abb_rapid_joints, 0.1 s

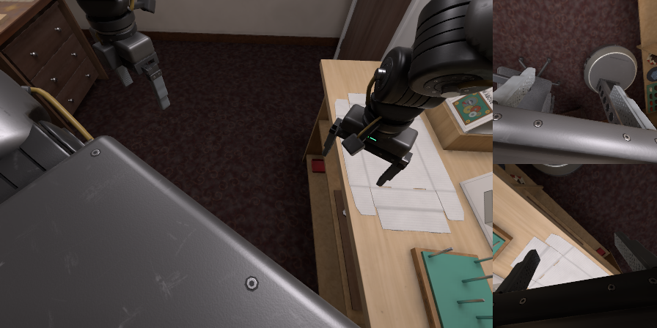R joints 130 -13 -132 101 -33 30 -155, 456 30 231, 0 0 -100, 0 100 0, 110. L joints 3 123 5 139 -68 27 145, 297 457 312, 0 0 -100, 0 -100 0, 110. Torso joints 758. Base. Head 37 57. Camera 107 43 641, 44 33 -83, 61 -80 0
T_ROB_R: MoveAbsJ [130.0,-12.9,-131.7,101.3,-33.2,29.6,-155.5], vmax, fine, tool0;
T_ROB_R: g_MoveTo 110.0;
T_ROB_L: MoveAbsJ [2.8,123.3,5.0,139.2,-67.9,26.7,145.2], vmax, fine, tool0;
T_ROB_L: g_MoveTo 110.0;
Set_torso [757.6];
Set_base [0.0,0.0,0.0];
Set_head [37.2,56.5];

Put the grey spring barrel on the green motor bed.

T_ROB_R: MoveAbsJ [130.1,-12.9,-131.7,101.5,-33.2,29.5,-155.4], vmax, fine, tool0;
T_ROB_L: MoveAbsJ [3.1,123.2,4.9,139.4,-68.0,26.7,145.2], vmax, fine, tool0;
Set_base [0.0,0.0,-6.7];
